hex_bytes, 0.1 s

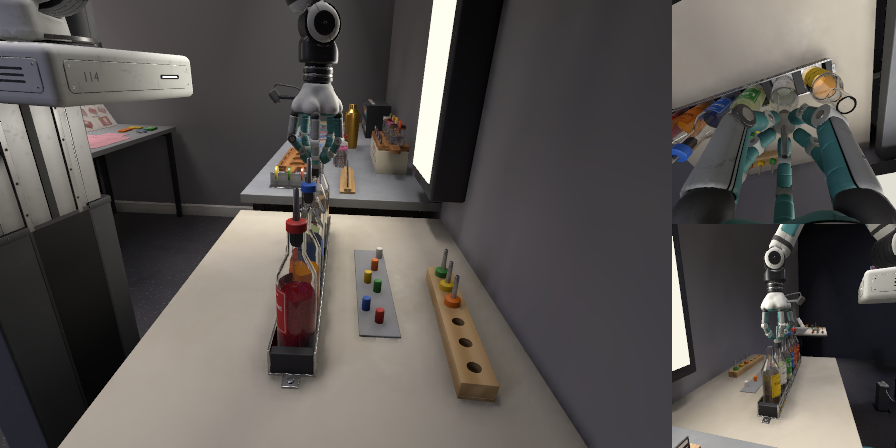R -36 168 768, 0 100 0, 96 0 29, 23, tips 0 -21 147, 22 -7 147, 11 16 147, -10 15 146, -17 -5 147. Base. Camera 401, 2 39 92, 100 -4 0

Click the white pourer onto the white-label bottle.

7DF82071B8027FF7BCCEC8007DB8018237F48038178228017E282A8017C97EE803800800800
